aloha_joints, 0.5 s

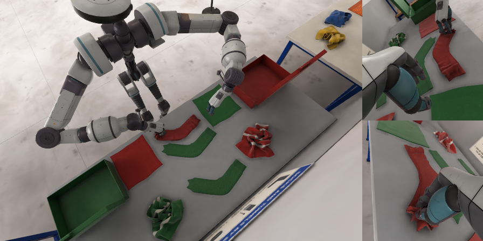R joints 65 64 -79 136 37 -48 29, 447 -116 845, 1 1 -100, 64 77 1, 0, tips 22 45 154, 30 64 155, 6 64 154. L joints 78 68 -63 113 101 -62 -41, 590 251 990, 0 1 -100, -20 98 1, 45, tips 21 -25 153, 30 -90 154, 6 -91 154. Torso joints 500. Base. Camera 948 -192 1988, -38 20 -90, 59 80 -7
[1.359, 1.180, -1.100, 1.979, 1.758, -1.087, -0.719, 0.38, 0.021, -0.025, 0.153, 0.030, -0.090, 0.154, 0.006, -0.091, 0.154, 1.137, 1.117, -1.387, 2.368, 0.651, -0.846, 0.508, 0.00, 0.022, 0.045, 0.154, 0.030, 0.064, 0.155, 0.006, 0.064, 0.154, 0.500, 0.000, 0.000, 0.000]

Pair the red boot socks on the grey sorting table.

[1.359, 1.180, -1.100, 1.979, 1.757, -1.086, -0.719, 0.38, 0.022, -0.025, 0.153, 0.030, -0.090, 0.154, 0.006, -0.091, 0.154, 1.250, 1.025, -1.373, 2.358, 0.818, -1.054, 0.483, 0.00, 0.026, 0.080, 0.139, 0.028, 0.040, 0.144, 0.007, 0.053, 0.149, 0.500, 0.000, 0.000, 0.000]
